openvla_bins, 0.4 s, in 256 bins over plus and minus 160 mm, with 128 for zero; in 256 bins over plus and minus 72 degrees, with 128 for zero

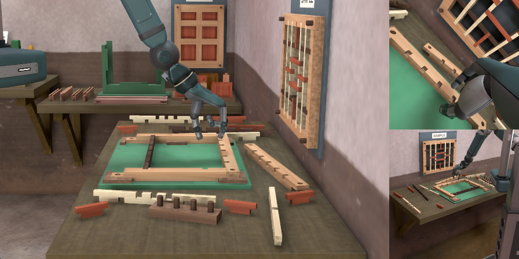R 40 12 1413, 2 98 21, 99 -4 11, 24, tips 15 20 125, 15 74 125, 7 44 74. Base. Camera 413, 1 -97 -22

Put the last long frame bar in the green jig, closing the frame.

207 141 115 119 121 127 65 128 128 128 128 128 128 128 128 128 128 128 128
